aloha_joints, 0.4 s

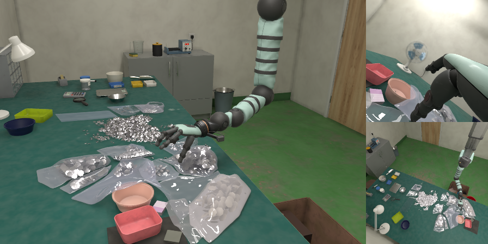R joints -34 -6 96 19 -8 0, 495 228 151, 68 18 -71, 68 18 71, 96, tips 15 -12 123, 26 101 126, 5 106 125, -11 40 66, -27 38 59. Torso joints 338. Base. Camera 764 1207 661, -29 -89 -36, -95 30 1
[-0.594, -0.100, 1.670, 0.340, -0.139, -0.002, 1.00, 0.015, -0.012, 0.123, 0.026, 0.101, 0.126, 0.005, 0.106, 0.125, -0.011, 0.040, 0.066, -0.027, 0.038, 0.059, 0.338, 0.000, 0.000, 0.000]

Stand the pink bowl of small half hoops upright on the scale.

[-0.660, -0.006, 1.544, 0.463, -0.140, 0.014, 0.95, 0.015, -0.006, 0.124, 0.025, 0.097, 0.126, 0.005, 0.099, 0.125, -0.011, 0.040, 0.065, -0.027, 0.038, 0.059, 0.338, 0.000, 0.000, 0.000]
